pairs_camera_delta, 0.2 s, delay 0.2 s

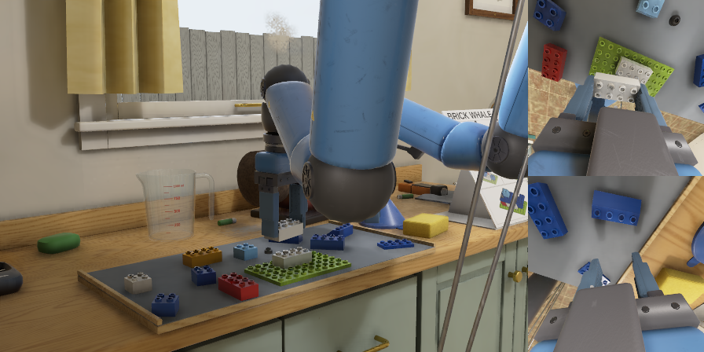R 223 78 1168, 2 99 13, 23 -14 96, 47. L 33 81 943, 0 99 17, 65 -13 75, 62. Base. Camera 303, -2 -99 -14

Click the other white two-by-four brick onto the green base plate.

R: position x=+0 y=+0 z=+0 | L: position x=+37 y=+45 z=+11 rotation rx=-2.0 ry=+11.1 rz=+0.7 grip=-9 | base forward=+0 left=+0 turn_left=+0.0
